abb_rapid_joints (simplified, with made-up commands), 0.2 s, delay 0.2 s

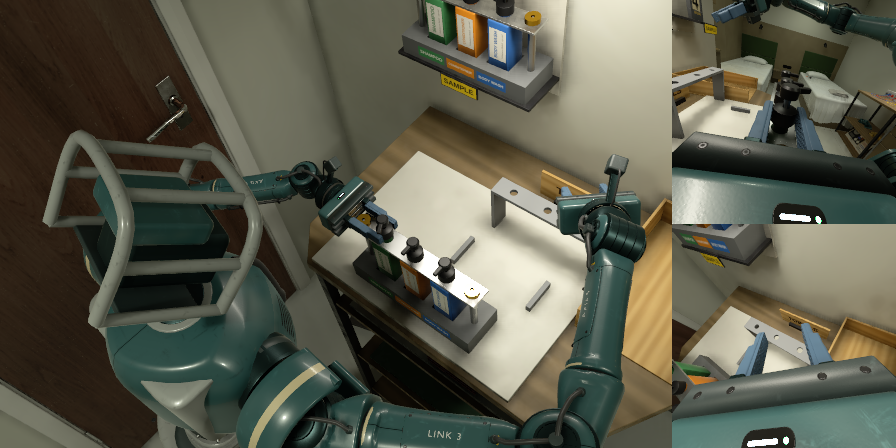R joints 108 60 -106 87 -57 38 -29, 617 -254 289, 59 57 -57, 69 -72 0, 48. L joints 29 44 -47 110 -48 40 -79, 400 14 187, 5 -100 0, -100 -5 0, 31. Torso joints 407. Base. Camera -3 -583 1203, 28 53 -80, 71 -67 -20
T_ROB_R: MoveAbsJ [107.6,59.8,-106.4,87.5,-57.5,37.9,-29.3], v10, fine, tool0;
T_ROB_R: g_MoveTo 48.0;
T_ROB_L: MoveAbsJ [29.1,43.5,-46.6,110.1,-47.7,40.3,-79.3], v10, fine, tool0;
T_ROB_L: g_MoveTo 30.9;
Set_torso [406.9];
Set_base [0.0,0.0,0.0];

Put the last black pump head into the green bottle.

T_ROB_L: MoveAbsJ [28.6,43.3,-46.6,109.7,-47.7,40.5,-79.9], v20, fine, tool0;
T_ROB_L: g_MoveTo 21.1;
Set_base [0.0,-0.2,0.0];
